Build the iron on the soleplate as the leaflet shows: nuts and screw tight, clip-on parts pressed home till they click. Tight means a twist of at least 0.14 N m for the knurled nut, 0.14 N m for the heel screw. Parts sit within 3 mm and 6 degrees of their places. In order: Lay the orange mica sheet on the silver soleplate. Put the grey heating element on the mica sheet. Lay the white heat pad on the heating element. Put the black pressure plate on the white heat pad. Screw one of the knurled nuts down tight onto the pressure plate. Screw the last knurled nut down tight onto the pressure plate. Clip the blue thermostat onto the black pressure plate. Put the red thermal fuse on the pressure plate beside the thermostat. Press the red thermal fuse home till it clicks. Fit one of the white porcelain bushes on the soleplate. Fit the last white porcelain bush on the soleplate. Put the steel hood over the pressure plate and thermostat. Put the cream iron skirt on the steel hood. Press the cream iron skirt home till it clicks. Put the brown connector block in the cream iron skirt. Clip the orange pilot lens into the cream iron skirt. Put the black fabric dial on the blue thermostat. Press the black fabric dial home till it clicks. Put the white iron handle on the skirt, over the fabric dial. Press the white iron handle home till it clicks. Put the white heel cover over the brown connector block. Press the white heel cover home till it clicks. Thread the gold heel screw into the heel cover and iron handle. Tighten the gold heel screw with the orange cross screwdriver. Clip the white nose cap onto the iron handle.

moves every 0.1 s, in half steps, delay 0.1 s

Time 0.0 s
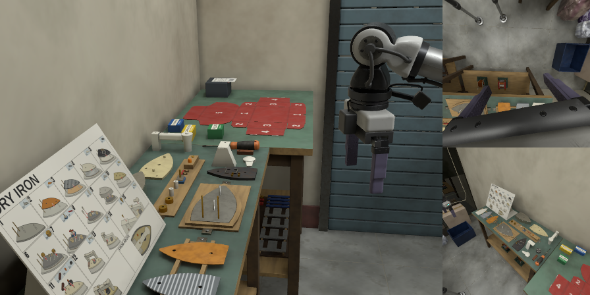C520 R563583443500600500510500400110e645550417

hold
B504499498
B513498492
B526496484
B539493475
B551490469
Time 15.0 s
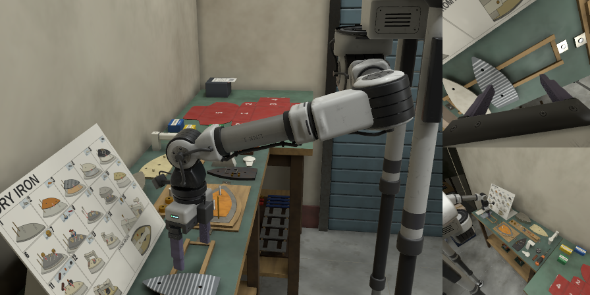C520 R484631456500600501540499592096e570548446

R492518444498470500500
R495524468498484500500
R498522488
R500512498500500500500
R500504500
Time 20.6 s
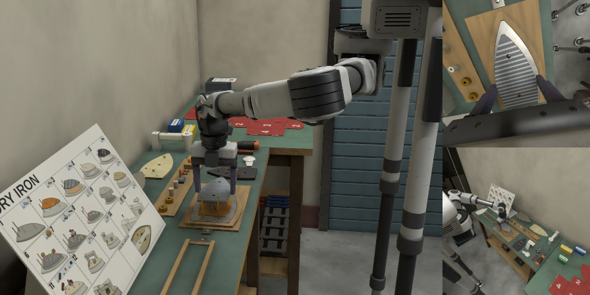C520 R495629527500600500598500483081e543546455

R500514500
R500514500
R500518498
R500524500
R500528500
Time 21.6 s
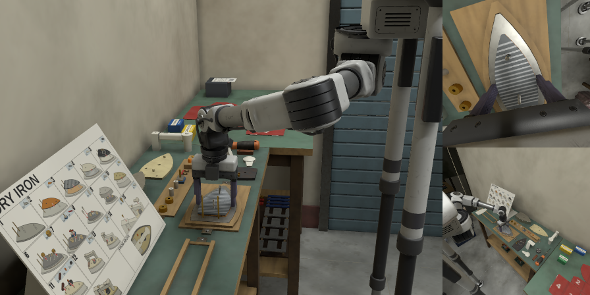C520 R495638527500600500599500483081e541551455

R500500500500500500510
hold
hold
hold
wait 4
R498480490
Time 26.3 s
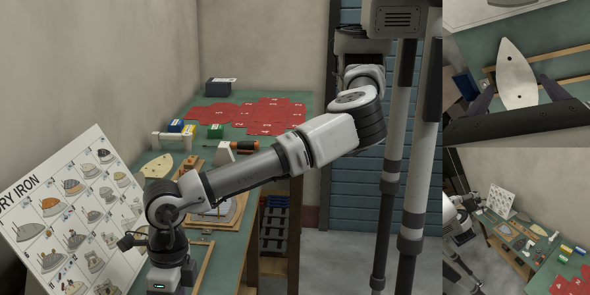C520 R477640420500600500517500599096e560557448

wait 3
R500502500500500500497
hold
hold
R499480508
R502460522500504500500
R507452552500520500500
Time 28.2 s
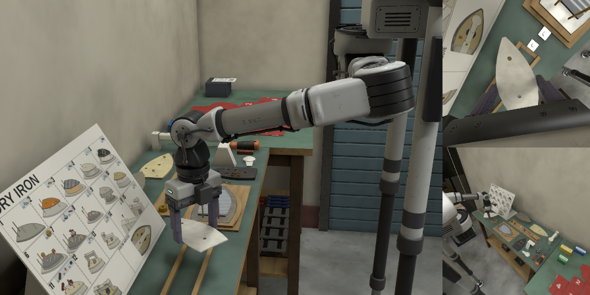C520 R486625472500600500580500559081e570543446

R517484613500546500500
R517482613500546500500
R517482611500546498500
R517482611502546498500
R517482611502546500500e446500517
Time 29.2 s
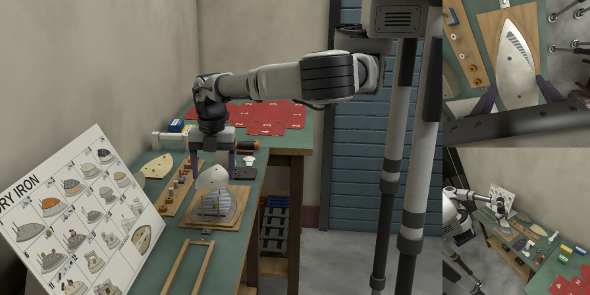C520 R494619525500600500599500486081e547539454

R502550514
R500546502
R500532498
R500516498
hold
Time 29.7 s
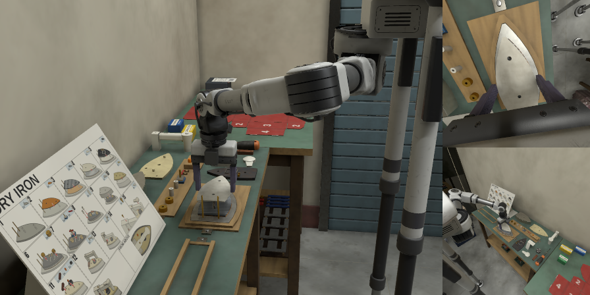C520 R495629528500600500599500483081e542544456

hold
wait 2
R500506500502500500500
R500512500
R500514500
R500514500
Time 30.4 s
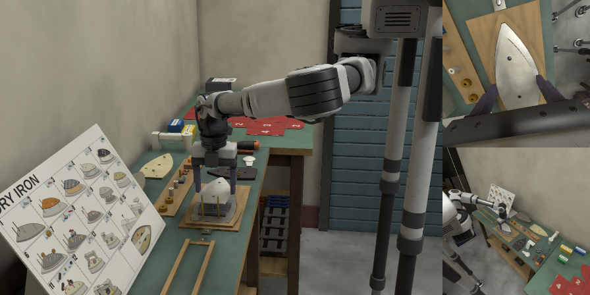C520 R495630528500600501599500483081e542546455

R502516500
R502520500
R500524500
R500526500
R500516500
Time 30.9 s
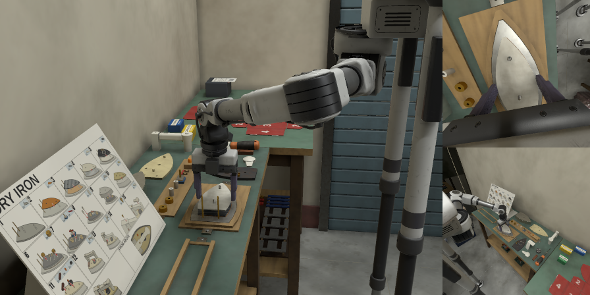C520 R495635528501600501599500483081e541548456

R500506500
hold
hold
R500500500500500500510
hold
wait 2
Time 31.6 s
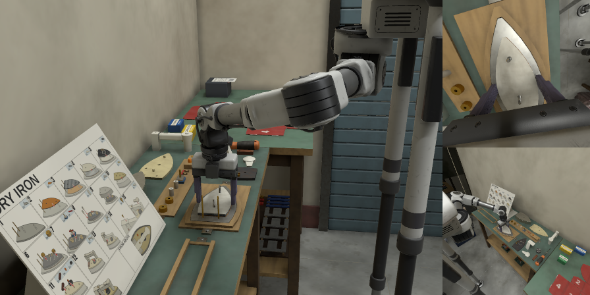C520 R495637528500600501599500483087e541549456

hold
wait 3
R501480508
R505462519500494500506
R514460548500464500500
R521470576500434500500e456508526
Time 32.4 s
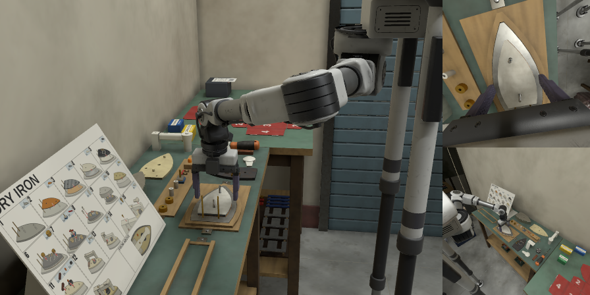C520 R495633530500600501599500485091e540547456

R527476595500416500500e438514539
R530480602500412500500
R530480604500412500500
R533482606500412500500
R531480606500412500500
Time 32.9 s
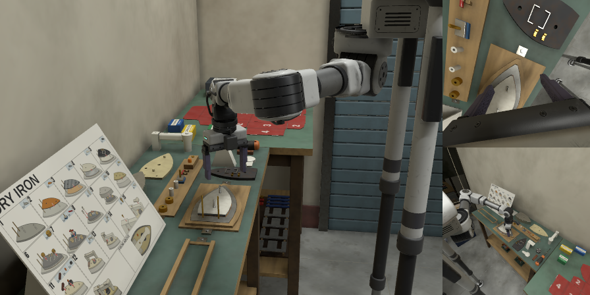C520 R502627553500600500586500550097e525549467

R532482604500414500500
R529484597502416500500
R526492583502424500500
R518510560502446500500
R511530539500472500500
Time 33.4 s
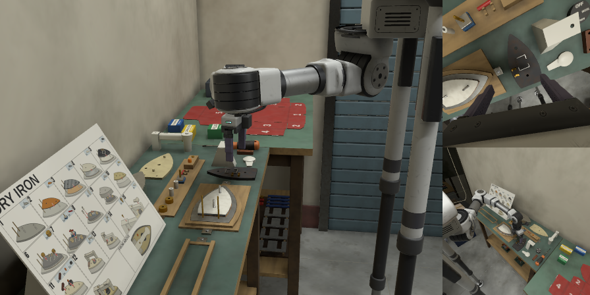C520 R510623578500600500530500595097e507551488

R505546517500488498500
R501552506e497538505
R500544500e500532502
R500530500
R500514500
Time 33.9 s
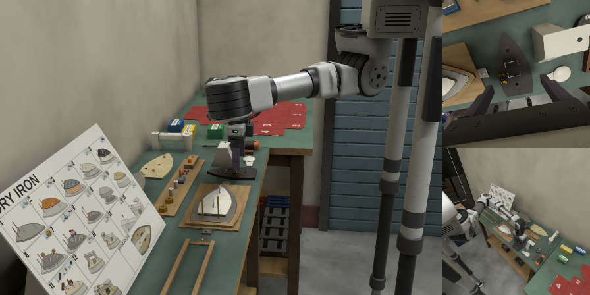C520 R511633583501600500517500599097e504559494

hold
hold
hold
hold
R499518496
R499534494500500502500
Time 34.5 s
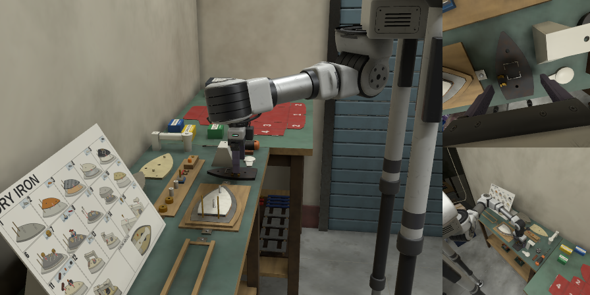C520 R511635583501600500517500599097e504560494

R499536496
R500526500
R500514500
hold
hold
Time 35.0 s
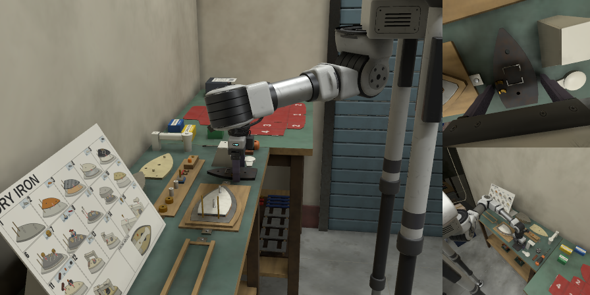C520 R511642582500600500517500599097e504563494

R500500500500500500476
hold
hold
hold
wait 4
R500474500
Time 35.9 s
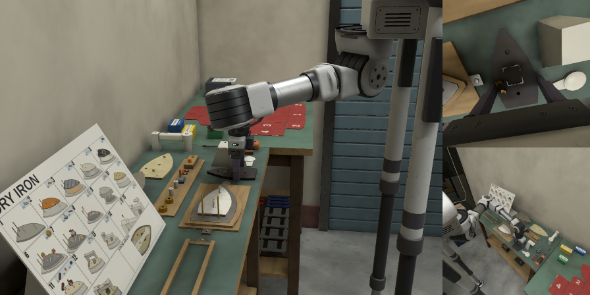C520 R511642582500600500517500599082e504563494

R500448498500502500500
R495424485502512500500
R490416465500524500500
R478432433500550502500
R472458405500576502500
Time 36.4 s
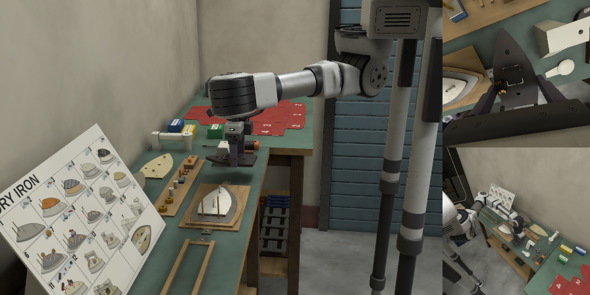C520 R510627577500600500529500596082e506555490

R469476390500588500500
R468480388500590500500
R466480388500590502500
R466478388498590502500e592484423
R466478388498588500500e588488436
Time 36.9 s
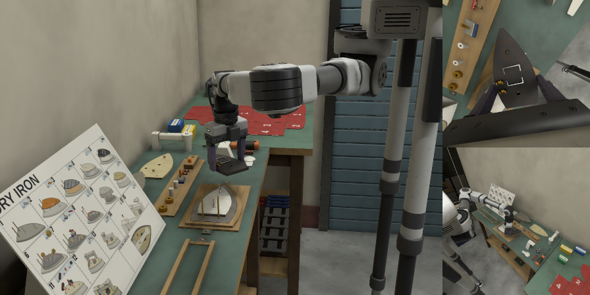C520 R502622550500600501588499548082e526546466

R469482392500586500500e585488449
R474490407500576500500
R480500428500562500500
R489524457498536500500
R495544481
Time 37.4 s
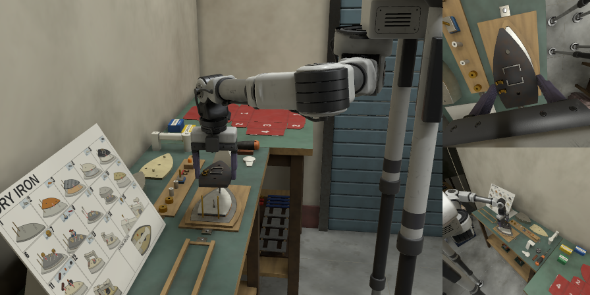C520 R495620526501600501599499485082e545544454

R499544496500502500500
R500530502
R500512502
hold
hold
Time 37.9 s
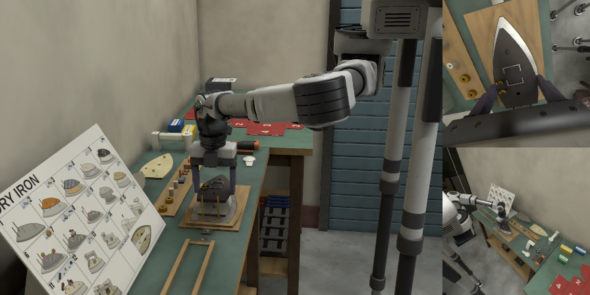C520 R494629525501600501599499483082e545548454

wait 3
R502504500
R502510500
R500512500
R500508502
R500510500
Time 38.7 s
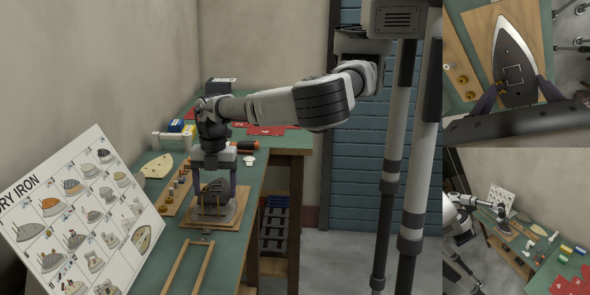C520 R494631525501600501599499483082e545550454

R500514500
R500518500
R502520500
R500512500
R500502500
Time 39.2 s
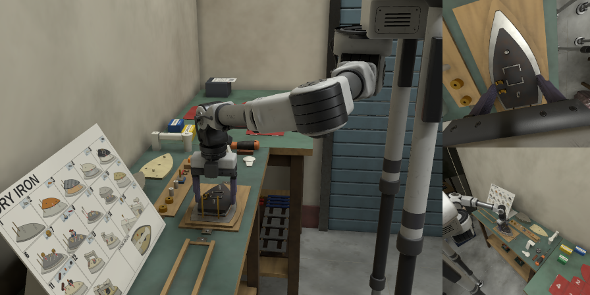C520 R495636525501600501599499483082e544552454

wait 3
R500500500500500500510
R500500500500500500509
R500498500
hold
hold
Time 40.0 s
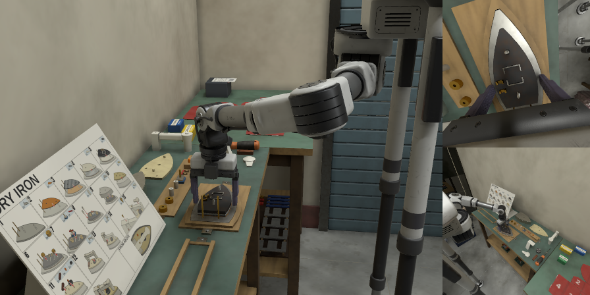C520 R494636525500600501599500483091e544553454

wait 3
R500476500
R496456501500496500500
R482454499500472500500
R465470500500442500460e487500506
R453486500500420500460
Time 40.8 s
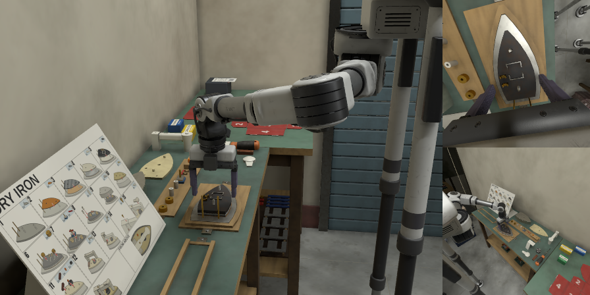C520 R493630525500600501599500490091e544549454

R449498499500408500460
R447504499500404502500
R445504499500402502460
R445504499500402500467
R443504500500402500500
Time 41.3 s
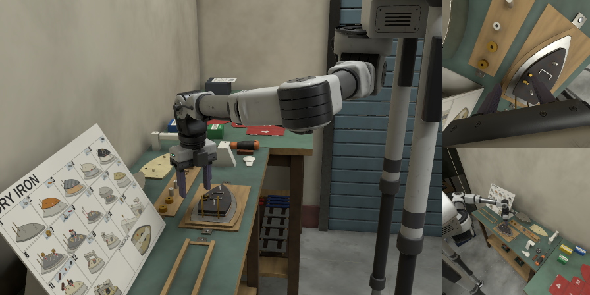C520 R480628525500600501577500564055e538551457

R445504499500402500500
R445502499500402500500
R451504498500406500500e473514519
R457506499498412500500e475514519
R465514500500432500500e480514516
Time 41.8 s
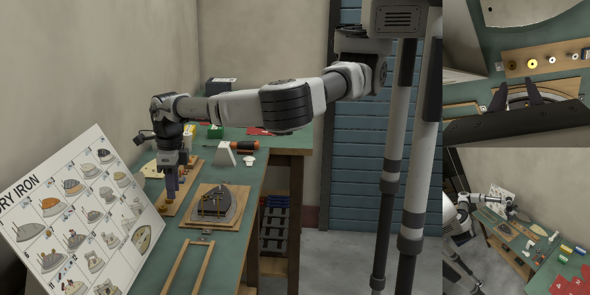C520 R466629525501600500502500600037e530554463

R471518499500454502500
R482522499500478502500
R492520499
R498514500500500500500
R500506500
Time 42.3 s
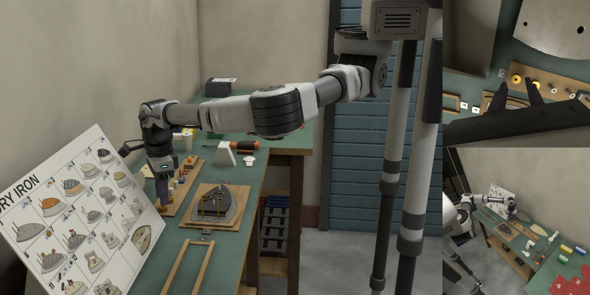C520 R460634525500600500466500594037e526557466

hold
hold
hold
R500512500
R500522500
R500522500
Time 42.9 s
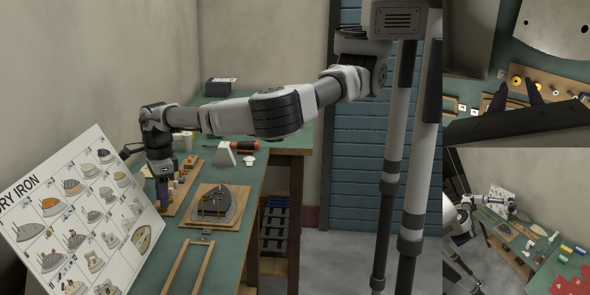C520 R460636525500600500466500594037e526558466

R500514500
hold
hold
hold
R500500498500500500479
R500502498
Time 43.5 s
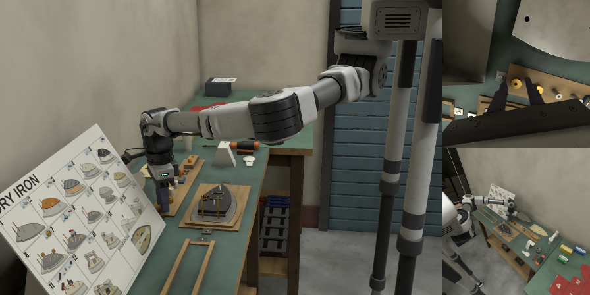C520 R460639525500600500466500594037e526560466

hold
hold
hold
hold
hold
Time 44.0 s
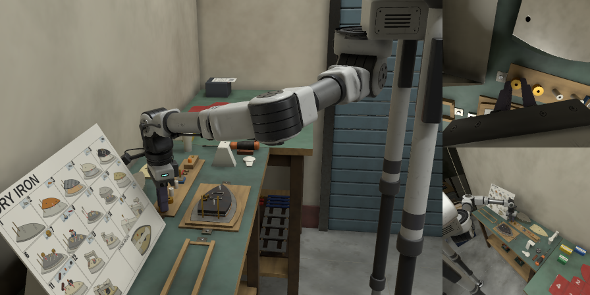C520 R460639525500600500466500594020e526560466

R500500500500500500495
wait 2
R500476500
R500448502
R506416499
R514404500500496500500
R532418497500472500500e525460481
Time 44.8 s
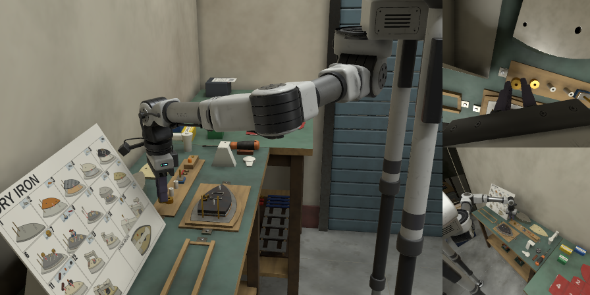C520 R461630525500600500466500594020e527555465

R550446493500444498500e531474478
R559476492500420498500
R565496491500408498500
R572510492500402500500
R578516491500400498500
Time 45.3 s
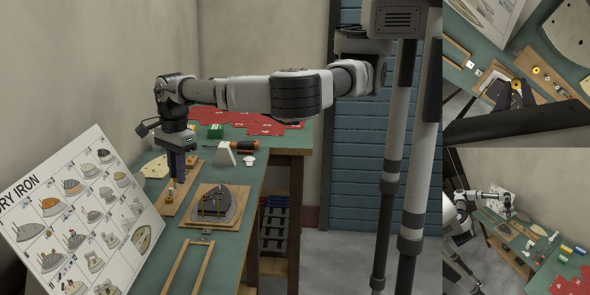C520 R473617523500600500424500565020e535547459

R576520491500402498500
R570522492500408498500e545508476
R556524492500428500500e537516481
R542526495500450500500
R522528498502474500500
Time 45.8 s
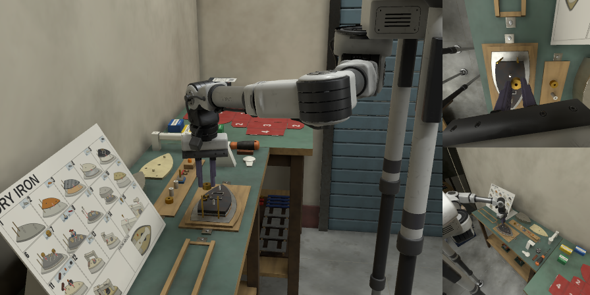C520 R491622521501600500400501491020e547548453

R508524501
R502516500
hold
hold
hold
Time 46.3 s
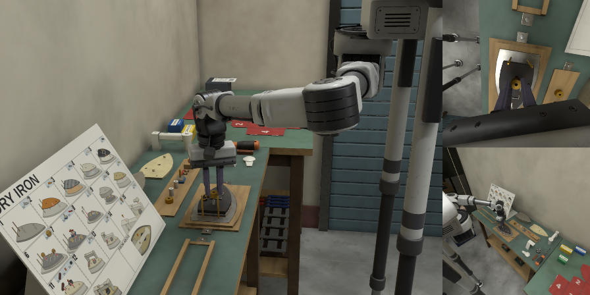C520 R494627521501600501402501480020e549551452

hold
R500506498498500498500
R498512498
R498514500
R500512500
R502514500
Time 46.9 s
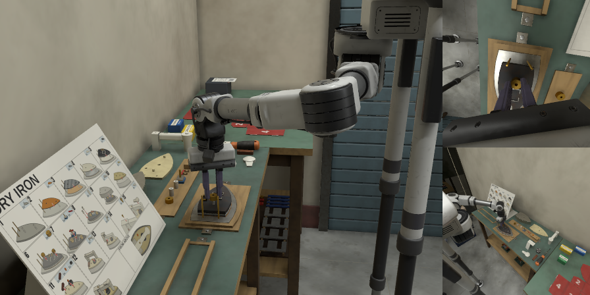C520 R493630521502600500402501480020e548552452

R500516500500504502500
R500512500500524500500
R500504500500550500500
R500502500500582500500
R500502500500606500500
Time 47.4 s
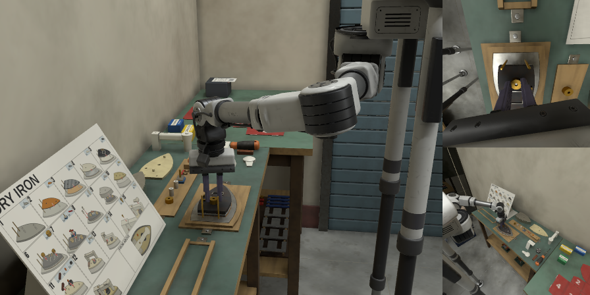C520 R494632521501600500400501503020e548552452

R500502500500618500500
R500502500500622500500
R500502500500622500500
R500502500500622500500
R500502500500622500500
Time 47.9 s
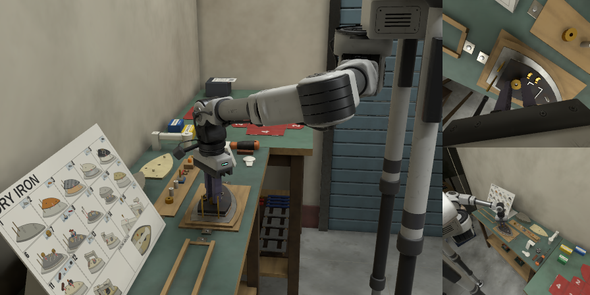C520 R494632521500600499453501588020e547548453

R500502500500622500500e500494500
R500502500500622500500
R500502500500622500500
R500502500500624500500
R500502502500624498500
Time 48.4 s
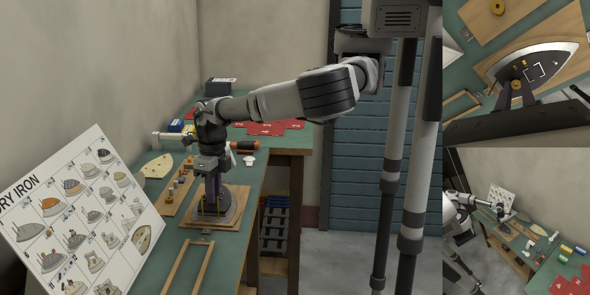C520 R494632521500600500555500583020e547545453

R500502502500622498500e498496500
R500502502500622500500
R500502502502622500500
R500502502502622500500
R500502502500622500500
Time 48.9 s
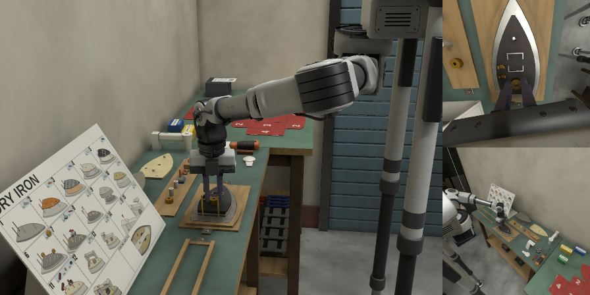C520 R494632521500600501600500491020e546543454

R500502500500622500500
R500502500500622498500
R500502500500622498500e500500498
R500502500500622500500
R500502500500622500500
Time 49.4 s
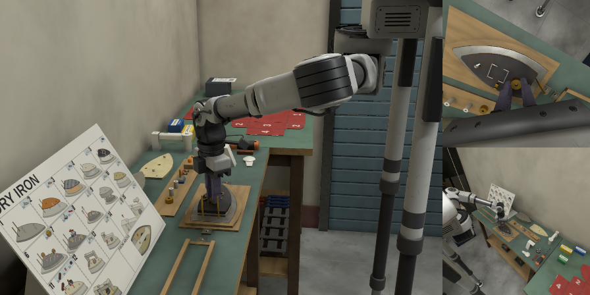C520 R494632521501600501539500408020e545541454

R500502500500624500500
R500502500500620500500
R500502500500598500500
R500502500500572500500
R500502500500540500500
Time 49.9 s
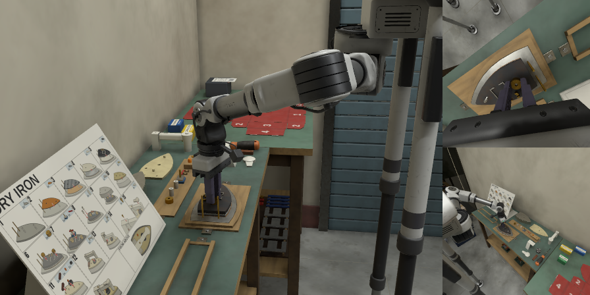C520 R494632521501600500446501416020e545539455

hold
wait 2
R500502500500500500510
R500502500500500500506
hold
hold
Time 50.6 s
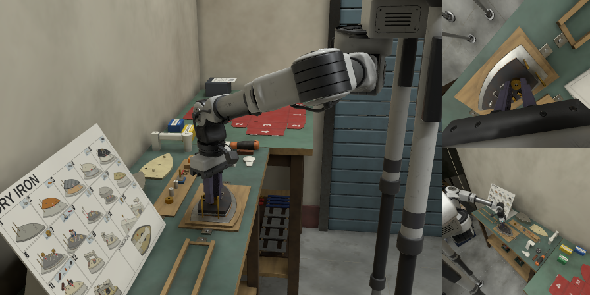C520 R494632521501600500436501423025e545539455

R500500500500486500500
R500500500500462500500
R500500500500432500500
R500498500500404500500e505510495
R500498500500386500500
